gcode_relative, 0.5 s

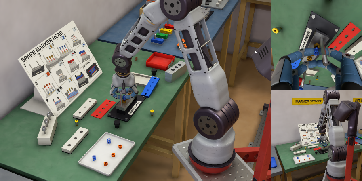R 468 -437 71, -11 -26 -96, 93 -36 -1, 8, tips 18 -12 130, 18 12 130, -18 6 131, -18 -6 131. Base. Camera 1003 909 1078, -33 -76 -56, -91 41 0

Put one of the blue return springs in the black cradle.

G91 G1 X1.3 Y1.8 Z-4.9 A0.0 B0.0 C0.0 S0.0
